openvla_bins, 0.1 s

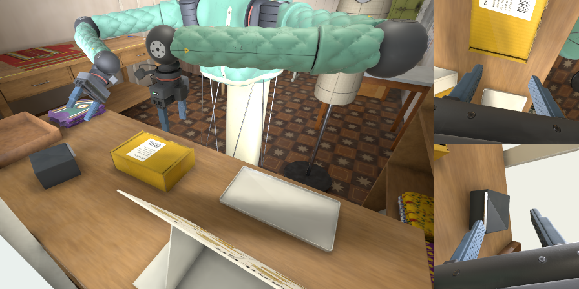R -461 -112 749, -28 90 -34, -17 -40 -90, 70. L -126 -70 658, 0 81 59, 49 -51 71, 70. Base. Camera 1390, 0 -81 -59

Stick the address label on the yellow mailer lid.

done
